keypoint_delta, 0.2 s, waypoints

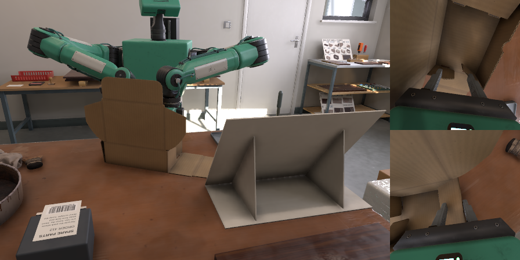R -270 389 922, -8 88 -47, -96 5 26, 39. L -78 380 871, -2 100 -3, 17 3 99, 64. Base. Camera 1246, 1 37 93, 100 -2 0

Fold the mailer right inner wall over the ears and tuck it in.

R500503499495503503503501501 L508505510496505484496491476 B500501500
